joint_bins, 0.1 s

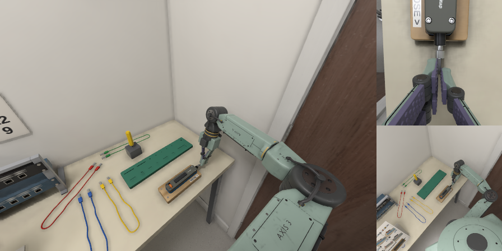R joints 79 94 -88 93 -72 95 80, 660 -236 39, -10 23 -97, 91 42 0, 3. Torso joints 619. Base. Camera 240 -27 567, 79 -25 -57, -30 -95 0

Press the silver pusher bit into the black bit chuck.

128 128 128 130 128 128 129 0 128 128 128 128
